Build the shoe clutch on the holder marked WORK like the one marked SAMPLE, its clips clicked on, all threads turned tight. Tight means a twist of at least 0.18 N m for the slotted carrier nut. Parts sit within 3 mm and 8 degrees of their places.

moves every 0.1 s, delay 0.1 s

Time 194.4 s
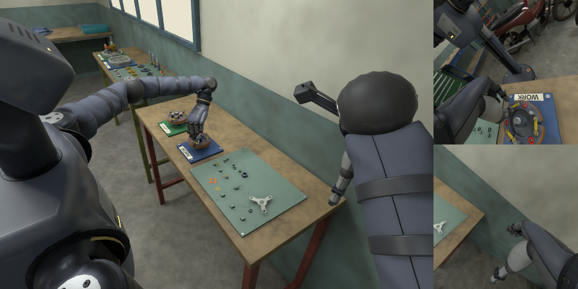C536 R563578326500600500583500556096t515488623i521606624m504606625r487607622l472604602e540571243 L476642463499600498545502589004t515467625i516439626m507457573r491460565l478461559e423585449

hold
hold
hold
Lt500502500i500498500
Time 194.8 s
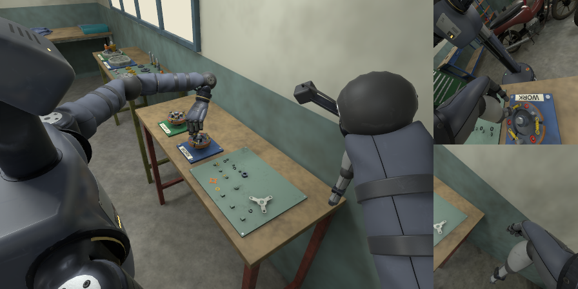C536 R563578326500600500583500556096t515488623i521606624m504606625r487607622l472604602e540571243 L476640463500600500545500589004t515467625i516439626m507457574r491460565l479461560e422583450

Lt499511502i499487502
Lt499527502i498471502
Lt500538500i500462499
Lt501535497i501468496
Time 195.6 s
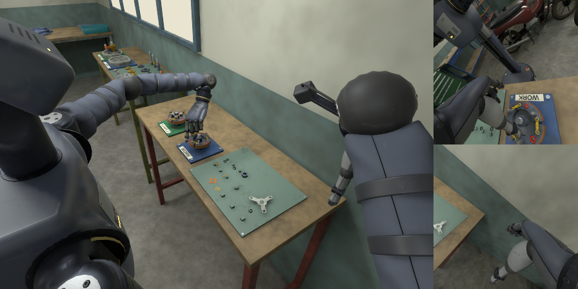C536 R563578326500600500583500556096t515488623i521606624m504606625r487607622l472604602e540571243 L476640463500600500545500589071t515512623i516395624m507457574r491460565l479461560e422583450

hold
L501499498t500498501i500501500
L507496491500496500500t500487501i500509501
L515493482500490500500t500485501i500511502
L524496471500481500500i500515496
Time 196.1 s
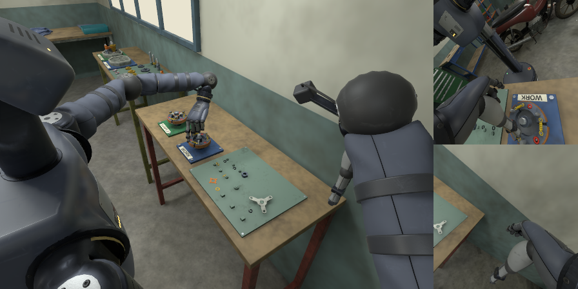C536 R563578326500600500583500556096t515488623i521606624m504606625r487607622l472604602e540571243 L478639460500600500541500591063t515507624i516400625m507457574r491460565l479461560e422583450

L531501462500473500500i500513491
L534505459500468500500i500513486e496504501
L534507459500466499500i501511486e495501502
L532509460500465499500t500496494i500504493e492502502
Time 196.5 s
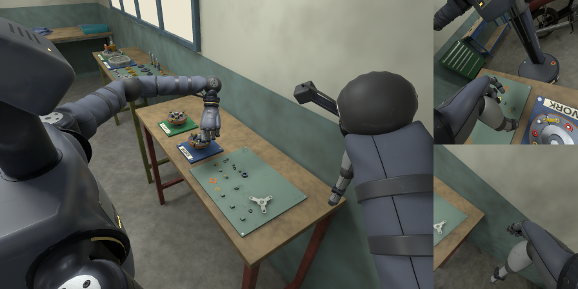C536 R563578326500600500583500556096t515488623i521606624m504606625r487607622l472604602e540571243 L492640444499600501502499600043t516496625i516419614m507457574r491460565l479461560e422584450

L531509462499464499500t500490486i500503495e493502502
L531509463499464499500t500489483i500501498
L531510464500465499500t500492489i500499500
L531510464500465499500t499500501i500504499m500500499r499499499l500500499
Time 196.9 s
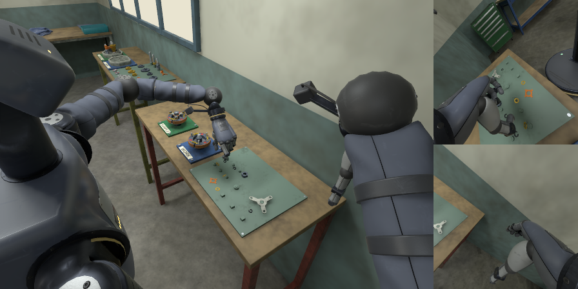C536 R563578326500600500583500556096t515488623i521606624m504606625r487607622l472604602e540571244 L507645426499600500445499584029t516484609i516423607m507457574r491460565l479461560e420585450

L530510464500465499500t500502501i500501500m499500500r499499501l500501500
Re500500500 L528509466500468499500t500499498i500502499e518482496
L526508469501472499500t500495495i500502499m500500498r500500498l500500498e526475492
L524507471501474499500t500500499i500499500m500500501r501500500l500499500
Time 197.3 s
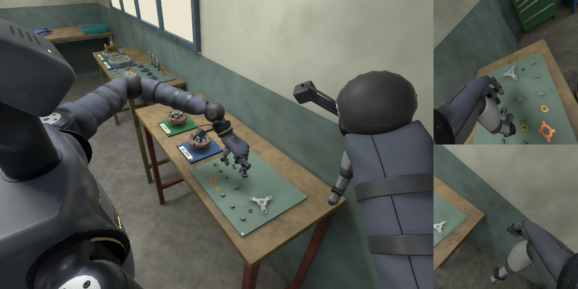C536 R563578326500600500583500556096t515488623i521606624m504606625r487607622l472604602e541571244 L520649411499600500413499549027t516483608i516425607m506457574r490460566l479461559e428578448

L523508470500475499500t500500501i500502500m501500500r500500499l500500499e530489488
L524508470500476499500t501500499i500498501m500500502r500500502l500500501e531506487
L525508471500477499500e531517486
L526509470500477499500r500500501
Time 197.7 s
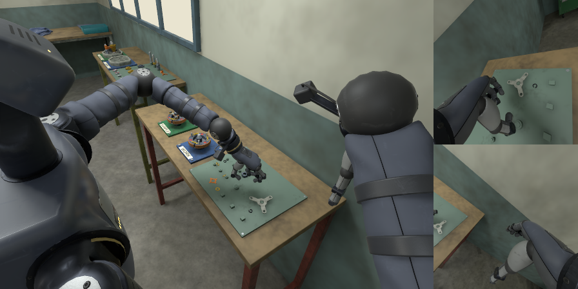C536 R563578326500600500583500556096t515488623i521606624m504606625r487607622l472604602e541571244 L530652398499600500401499516027t516483607i516425608m506457574r490460566l478461559e441579442

L523510473500481499500t500500499
L517513480500488499500
L509512489
L503507497500498500500
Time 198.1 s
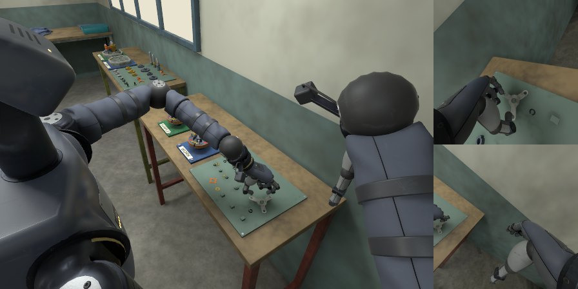C536 R563578326500600500583500556096t515488623i521606624m504606625r487607622l472604602e540571244 L538657389500600500400500497027t516482607i516424608m506457575r490460566l478461559e452585436

L500503500
hold
hold
hold
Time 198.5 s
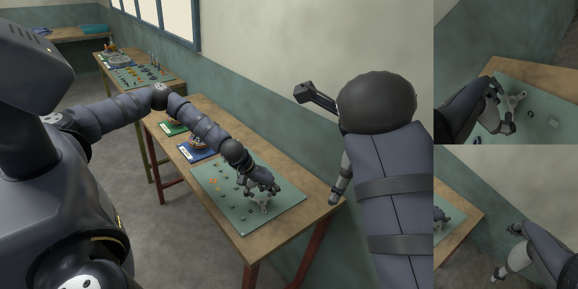C536 R563578326500600500583500556096t515488623i521606624m504606625r487607622l472604602e540571244 L538658389500600500400500496027t516482606i516424608m506457575r490460566l478461559e452586435

hold
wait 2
L503504498
L505509496
L505511496
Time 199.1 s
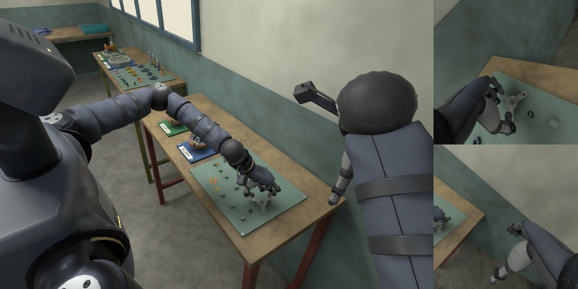C536 R563578326500600500583500556096t515488623i521606624m504606625r487607622l472604602e540571244 L539659389500600500400500496027t516482606i516424608m506457575r490460566l478461559e453587434

L503511497
L501510499
L500507500
L500505500
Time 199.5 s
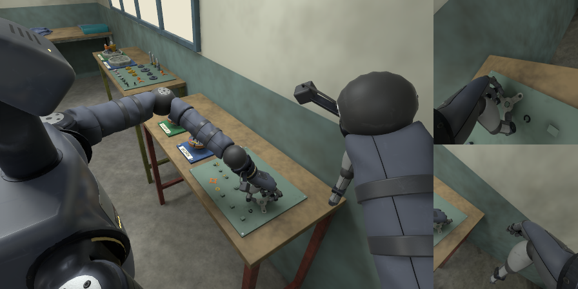C536 R563578326500600500583500556096t515488623i521606624m504606625r487607622l472604602e540571244 L540664388500600500400500496027t516482606i516424608m506457575r490460566l478461559e454590433

L500504500e500499500
L500503500
hold
hold
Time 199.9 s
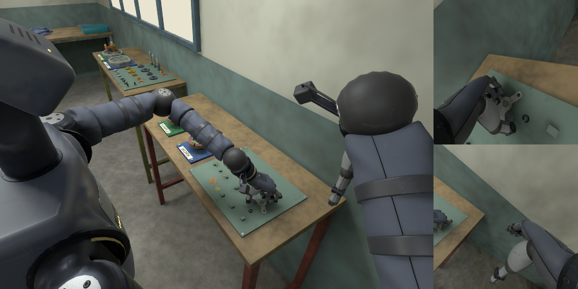C536 R563578326500600500583500556096t515488623i521606624m504606625r487607622l472604602e540571244 L540665388500600500400500496027t516482606i516424608m506457575r490460566l478461559e455590433

Lt500496500i500504500
Lt500495500i500505500
Li500505500
Li501505500
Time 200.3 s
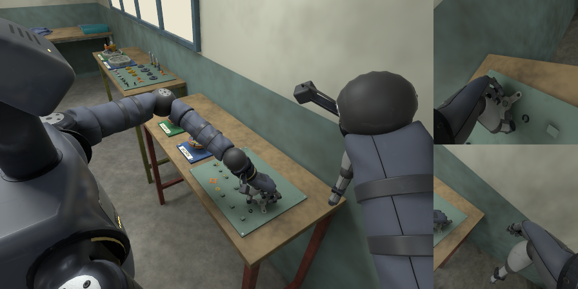C536 R563578326500600500583500556096t515488623i521606624m504606625r487607622l472604602e540571244 L540665388500600500400500496021t516478607i517428608m506457575r490460566l478461559e455590433

Lt501498500i501505500
Li501505500
Lt500504500i501505500
Lt500500499i500501499m500500499
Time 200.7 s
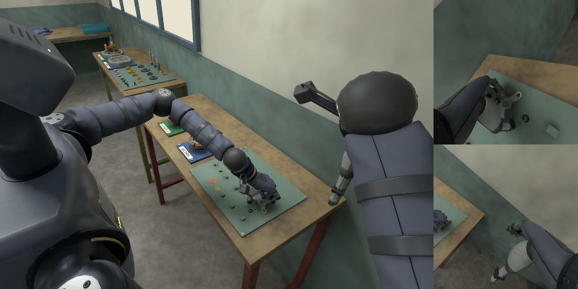C536 R563578326500600500583500556096t515488623i521606624m504606625r487607622l472604602e541571244 L540665388500600500400500496018t517478607i518433608m506457575r490460566l478461559e455590433

Lt500496499i500502499m500500497r500500498l501500499
Lt500495499i500502498r500500497l501500497
Lt500495499i500504498m500500497
Li501505498m500500497r500500497
